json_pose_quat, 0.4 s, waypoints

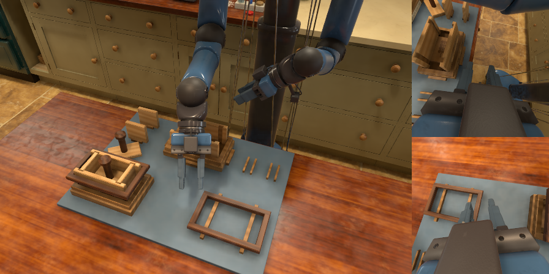R 755 -113 110, 68 18 -71, 25 -97 0, 34. L 424 -56 153, -7 -74 -67, -99 10 0, 32. Base. Camera 1209 50 719, -70 -19 -69, -27 96 0
{"right": {"position": [0.755, -0.113, 0.110], "rotation": [0.048, -0.918, -0.116, -0.377], "gripper": 0.034}, "left": {"position": [0.424, -0.056, 0.153], "rotation": [0.302, 0.612, -0.678, 0.273], "gripper": 0.032}, "base": [0.000, 0.000, 0.000]}

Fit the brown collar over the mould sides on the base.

{"right": {"position": [0.775, -0.093, 0.079], "rotation": [-0.019, -0.924, 0.046, -0.379]}, "left": {"position": [0.422, -0.052, 0.150], "rotation": [0.304, 0.612, -0.678, 0.271]}}
